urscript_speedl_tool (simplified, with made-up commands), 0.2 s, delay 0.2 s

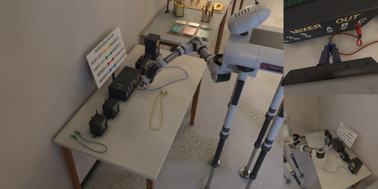R 0 1308 1629, -46 87 20, 39 -1 92, 10. Base. Camera 1361, 0 65 76, 100 0 0

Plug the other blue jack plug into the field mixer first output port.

speedl(in_tool([0.018, 0.014, 0.011, 0.00, 0.00, 0.00]), a=5)
rq_move(254)
set_base([0.000, 0.000, 0.00])
